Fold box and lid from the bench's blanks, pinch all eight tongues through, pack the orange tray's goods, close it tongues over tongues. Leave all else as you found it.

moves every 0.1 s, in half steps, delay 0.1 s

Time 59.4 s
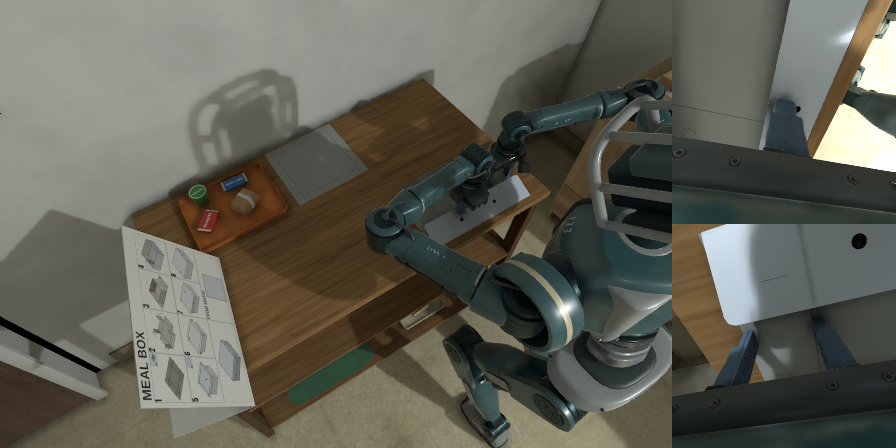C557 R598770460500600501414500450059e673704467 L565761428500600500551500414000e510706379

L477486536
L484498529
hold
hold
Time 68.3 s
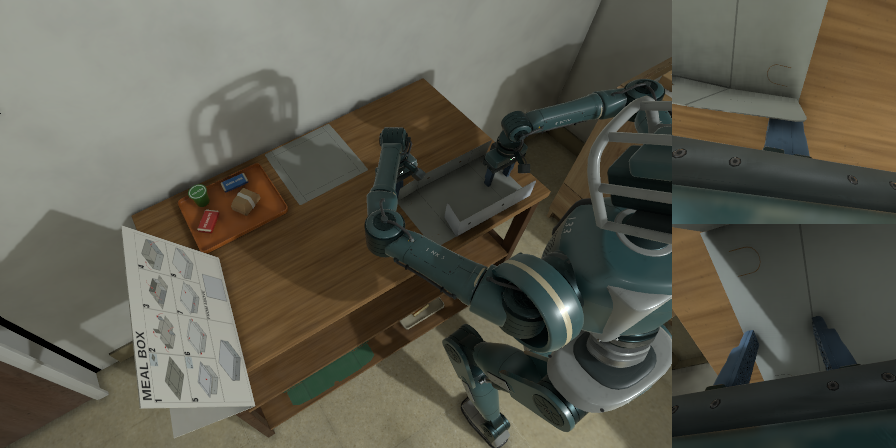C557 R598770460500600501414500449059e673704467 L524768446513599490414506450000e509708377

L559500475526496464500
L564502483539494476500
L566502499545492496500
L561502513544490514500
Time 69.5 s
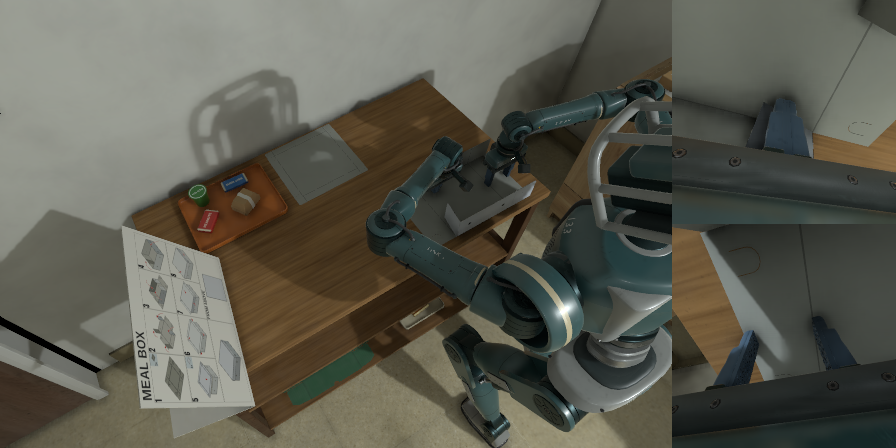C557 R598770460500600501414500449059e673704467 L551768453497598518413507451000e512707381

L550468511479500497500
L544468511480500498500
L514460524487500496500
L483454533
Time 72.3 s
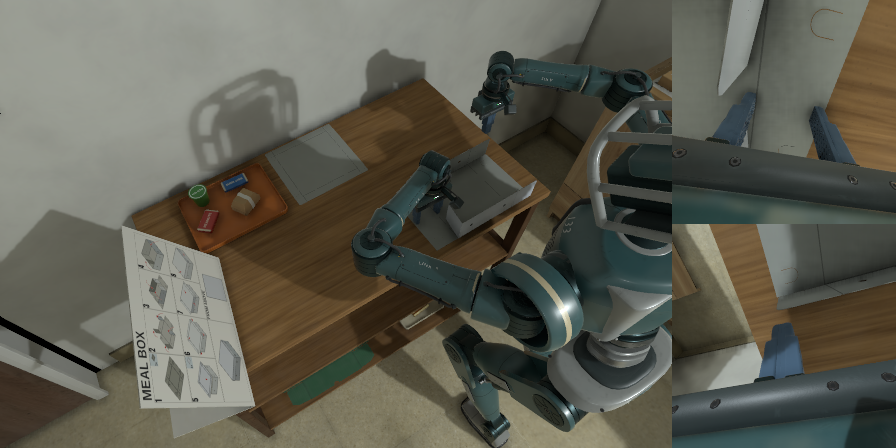C557 R591748489503600495413500450000e660695466 L542770429500600500413500451059e503708367

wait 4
R499502501
hold
R499502501
hold
hold
R499540501
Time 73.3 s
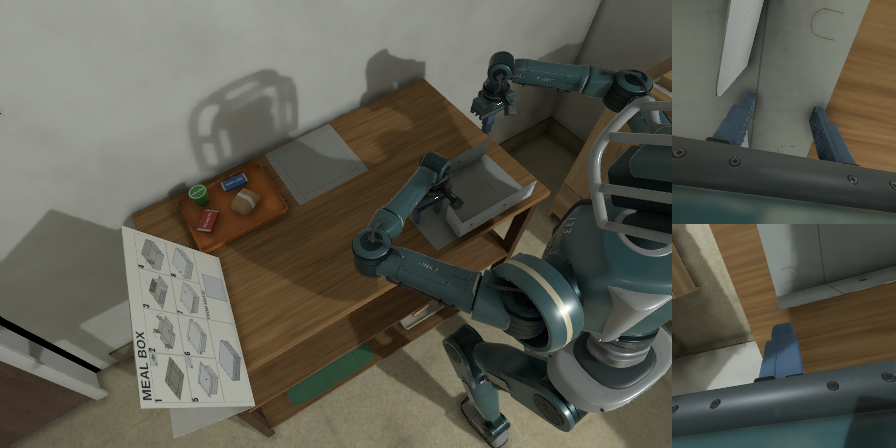C557 R591748489503600495413500450000e660695466 L542770429500600500413500451059e502709367

R497580500500498500500
R499602499500496500500
R500592494497496500500
R509556476483498501500
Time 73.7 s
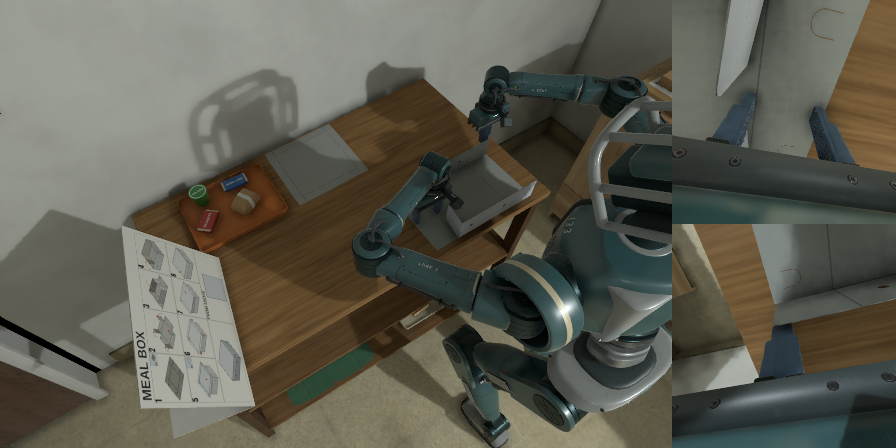C557 R591761489503600495414500449000e660702466 L542770429500600500413500451059e502709367

R518518454470500503500
R516498441465500514500
R506496438466502528500
R492498438479504540500
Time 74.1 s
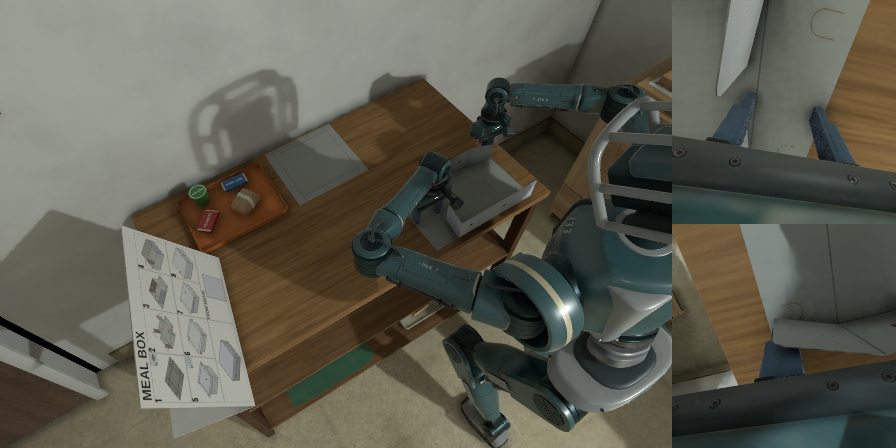C557 R593768480499598478415488449000e664707466 L542770429500600500413500451059e502709367

R481500438497506547500
R470500445519508542500e573508492
R459500453534510531500
R452498466542508514500
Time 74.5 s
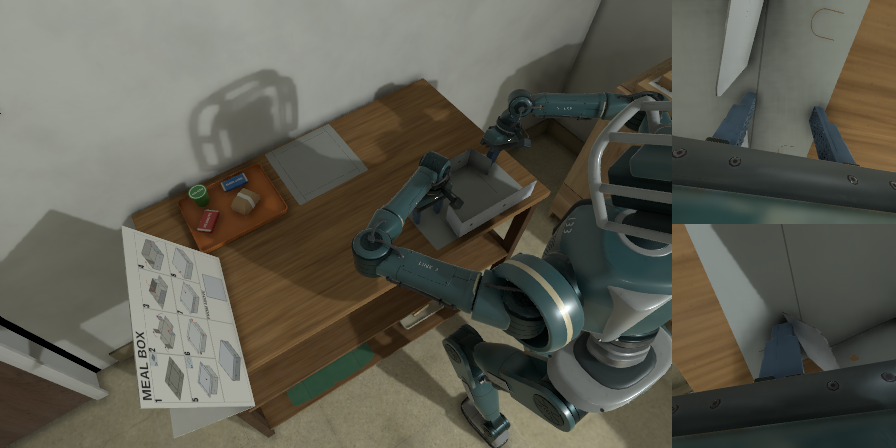C557 R590768468469592476421461453000e680712465 L542770429500600500413500451059e502709367

R451500479541508497500
R450500495535506483500
R453502503526504472500
R459504511514504467500
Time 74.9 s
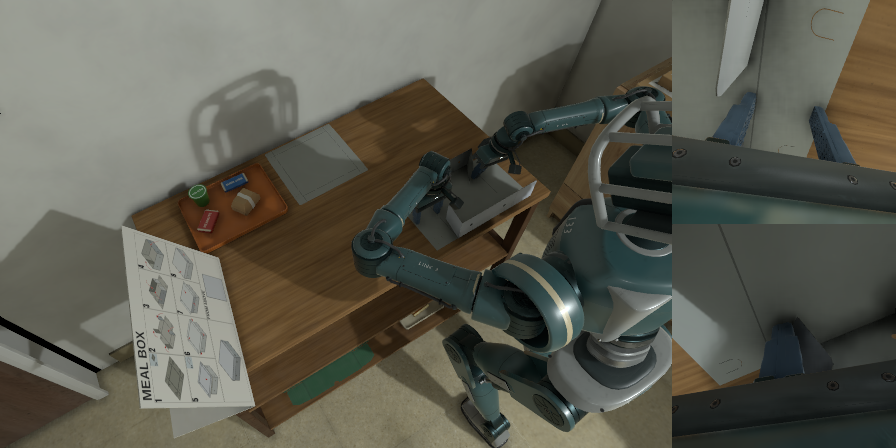C557 R580768463468594505419475447000e672709466 L542770429500600500413500451059e502709367

R462502511503502467500
R466490493493500475500
R466476472488500481500
R467470462485500484500
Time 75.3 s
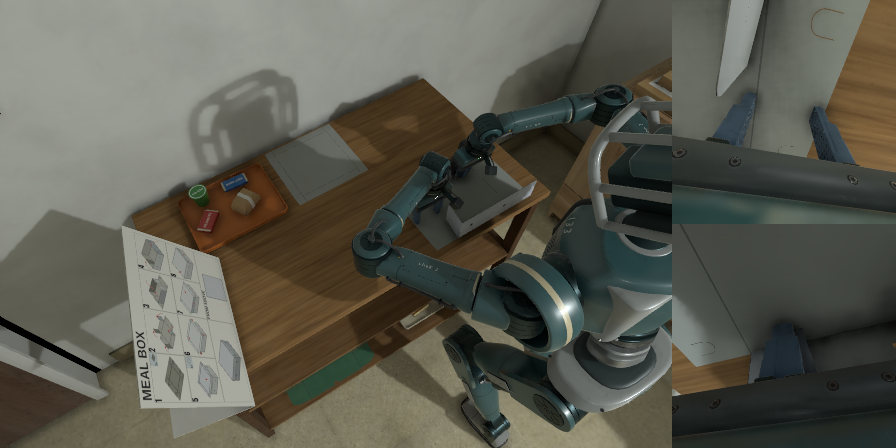C557 R572767463489599509415496448000e652705465 L542770430500600500413500451059e502709367

R468468467485500484500
R472460501
R480454533497500497500
R498468531
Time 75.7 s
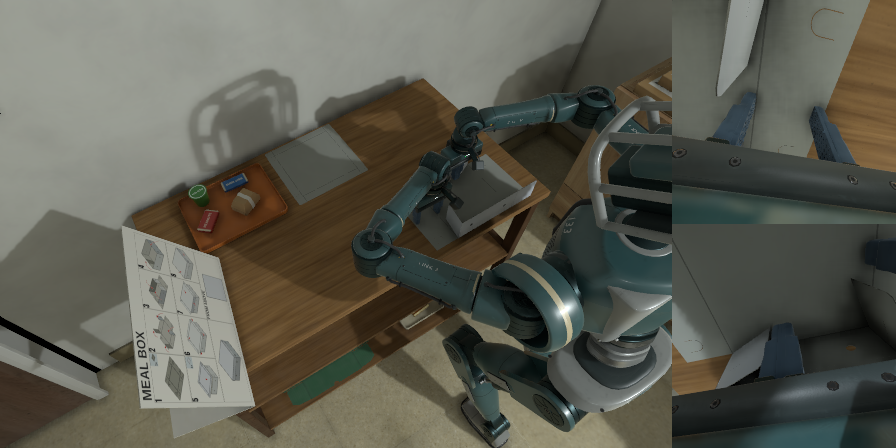C557 R565760458500600500415500448000e641702461 L542770430500600501413501451059e503709367

R517490508
R538502489
R553502481
R563502485
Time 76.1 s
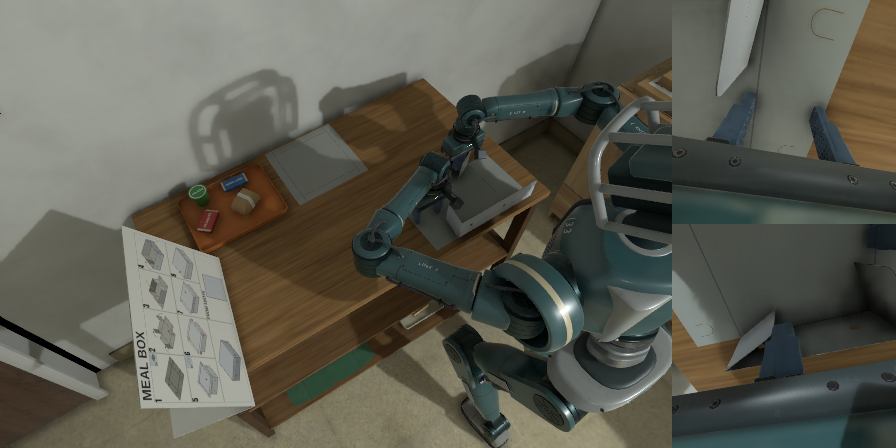C557 R568756461500600500415500448000e644700462 L542770430500600500413500451059e502709367

R565502495
R558502505
R547500511
R524496506
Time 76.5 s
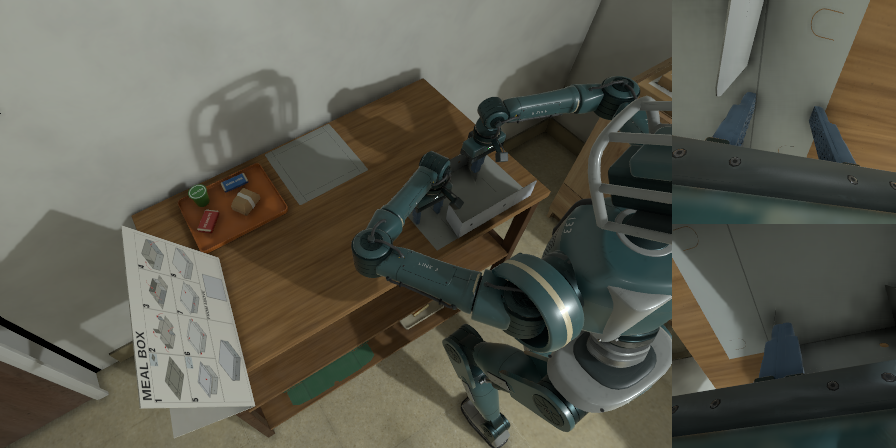C557 R581756459499600500415500448000e657700466 L542770430500600500413500451059e502709367

R500488497
R491466495
R503446494
R547454476501500501500
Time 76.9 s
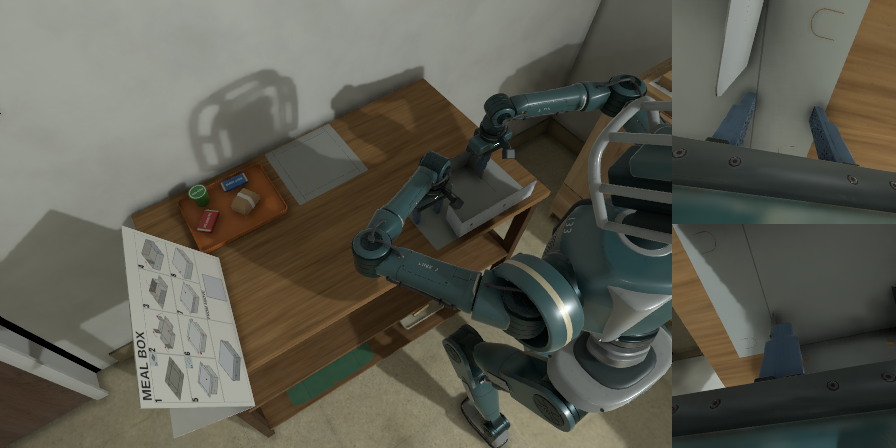C557 R583753459499600500415500448000e659698466 L542770430500600500413501451059e502709367

R592476454504500501500
R614494442e603492500
R617504439501500501500e606492492
R618514438503500503500e610502485
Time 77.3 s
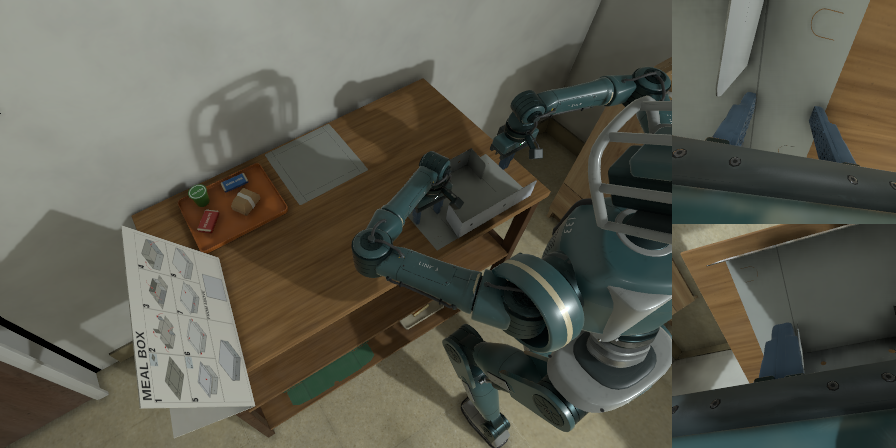C557 R599746451498600503415500448000e673695467 L542770430500600500413500451059e502709367

R610518441
R568514462501500499500
R526506486
hold
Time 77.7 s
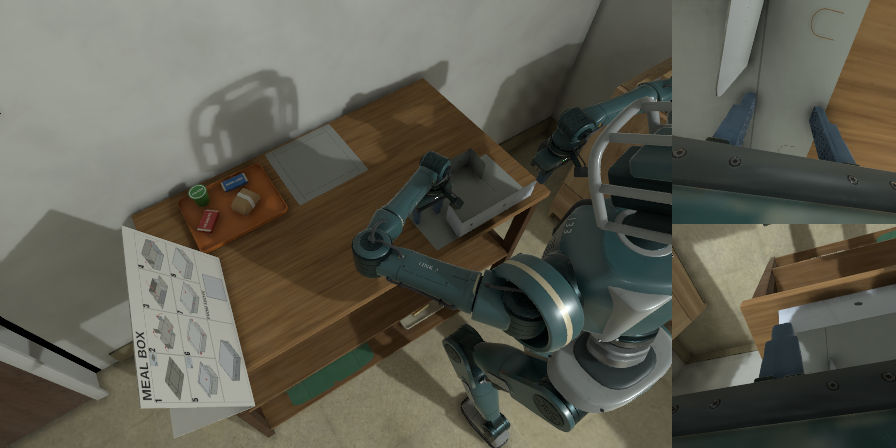C557 R620748440496600505415500448000e692696463 L542770430500600501413500451059e502709367

hold
R499542501
R497582500
R497600500
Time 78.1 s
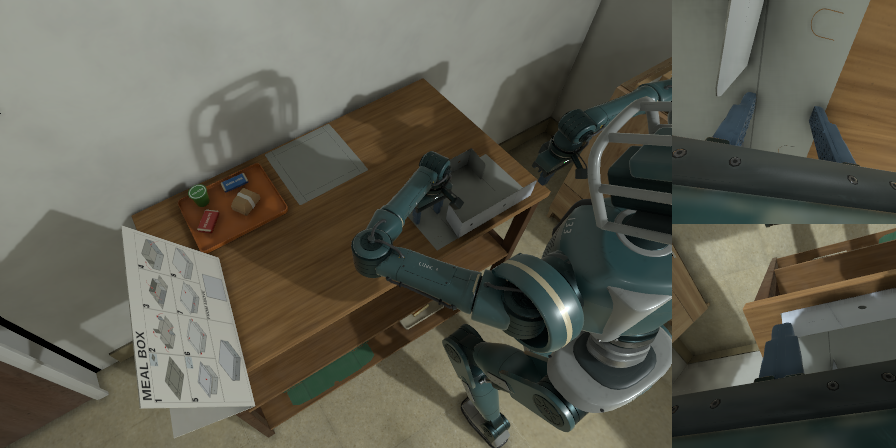C557 R620751440497600505415500448000e692697463 L542770430500600501413501451059e502709367

R495590506502500504500
R483554525508500515500
R468516541514500529500
R453498541504500539500
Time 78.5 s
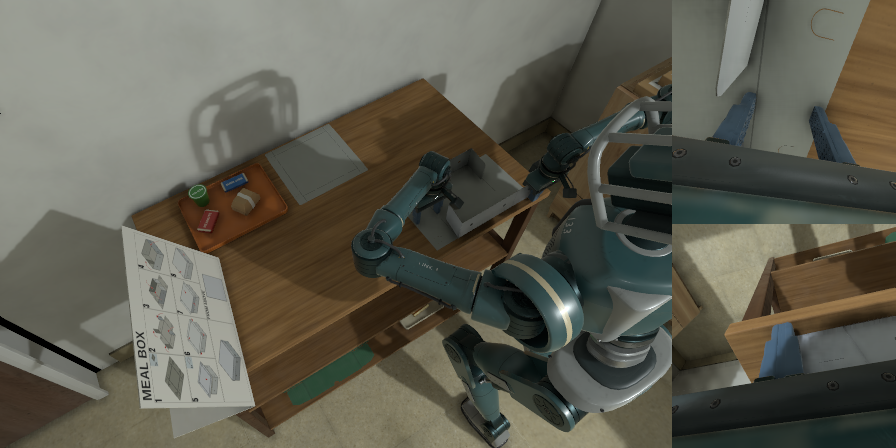C557 R619769442493600507415498448000e693706463 L542770430500600500413500451059e502709367

R447496533490498543500e547506481
R440496526474494536500e526506489
R436498517461492524500e492506503
R434500501453492503500e447514519
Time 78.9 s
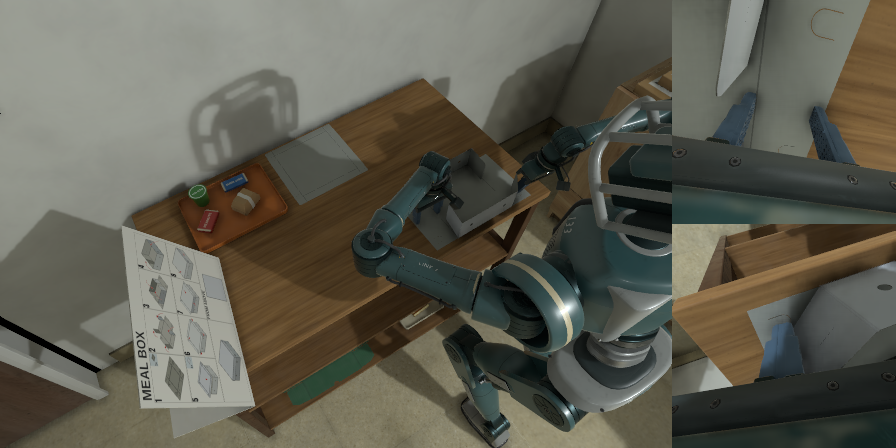C557 R608768449466594501420472448000e700708460 L542770430500600501413500451059e502709367

R437498485454492485500e410508529
R448498471468492470500e392500528
R459498465484492461500
R470500461500494459500
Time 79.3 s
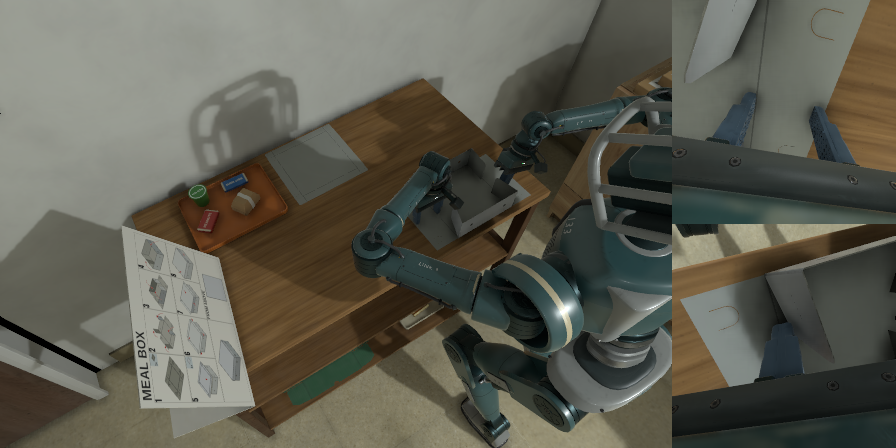C557 R595768446474592471419463454000e684709465 L542770430500600500413500451059e502709367

R482504461513496463500
R490504461522498474500
R493502463526498483500
R478490474527498495500
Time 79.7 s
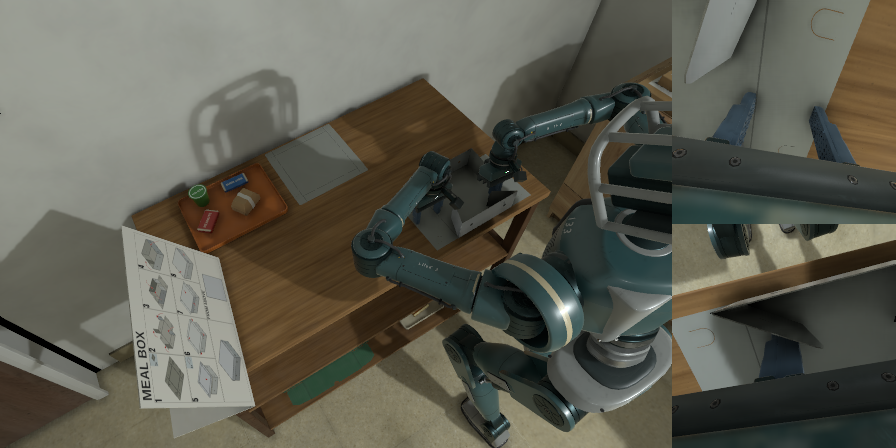C557 R591768438500597476414488450000e664706466 L542770430500600500413500451059e503709367

R458478483524500501500
R449470488523500505500
R454466488520500505500
R488460478513500504500
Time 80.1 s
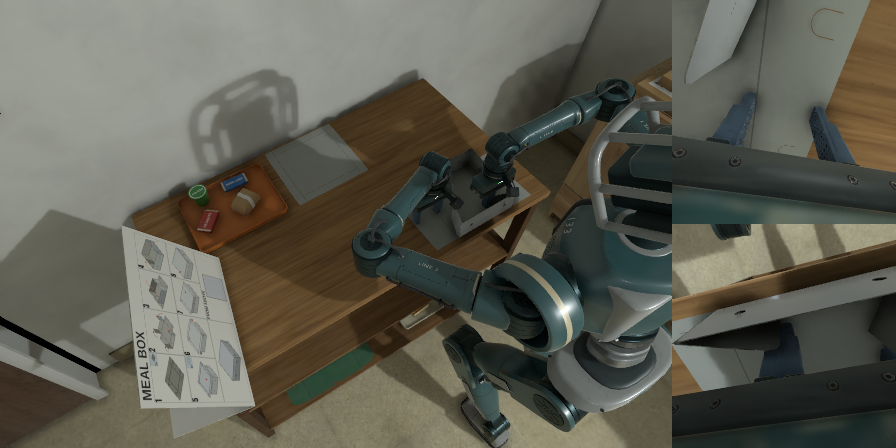C557 R584764433502600495415499448000e652700465 L542770430500600500413500451059e503709367

R520456470
R528468488
R515488514
R506500541
